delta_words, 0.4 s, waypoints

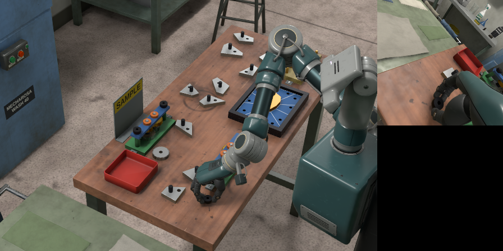R 99 1324 1234, 2 100 -2, -99 2 12, 18, tips 15 31 124, 24 63 125, 6 64 125, -10 43 55, -22 42 50. Base. Camera 1347, 2 65 76, 100 -3 0

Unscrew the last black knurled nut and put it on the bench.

R down 6 tipaway 0 close 14t503519493i498489496m500492496r500500500l500500500 B499500500
